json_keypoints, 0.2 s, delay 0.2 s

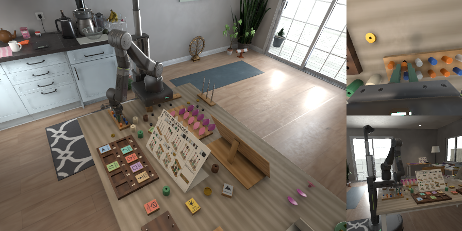R 173 -365 59, 0 0 -100, -100 0 0, 18. Base. Camera 1301 -629 1042, -63 42 -65, 53 84 3
{"arm": {"points": [173.0, -365.5, 179.0, 191.8, -364.9, 59.0, 154.2, -365.1, 59.0]}, "base": [0.0, 0.0, 0.000]}

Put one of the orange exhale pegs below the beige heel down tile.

{"arm": {"points": [247.8, -365.3, 235.3, 257.8, -364.7, 115.3, 237.8, -364.8, 115.3]}, "base": [0.1, 0.0, 0.000]}
